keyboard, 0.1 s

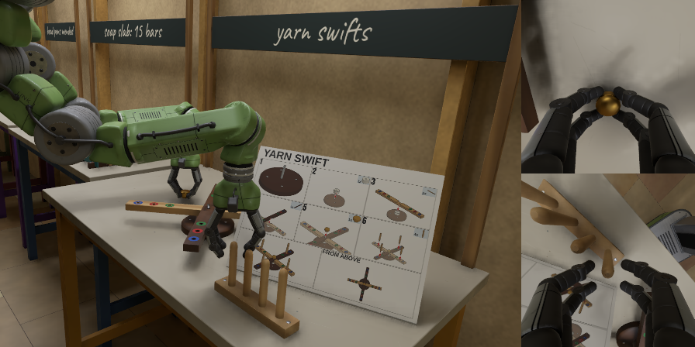R -29 376 752, 0 100 0, -100 0 2, 37, tips 18 -26 146, 18 27 147, -18 26 147, -18 -26 147. L -221 441 1264, 0 100 0, -100 0 1, 13, tips 19 14 146, 18 -14 146, -18 -14 146, -18 13 146. Base. Camera 470, 2 27 96, 100 -7 0

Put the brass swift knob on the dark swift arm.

L> d5 r9 s11 q1 x13 index 0 1 0 middle 0 1 -1 ring 0 -2 -1
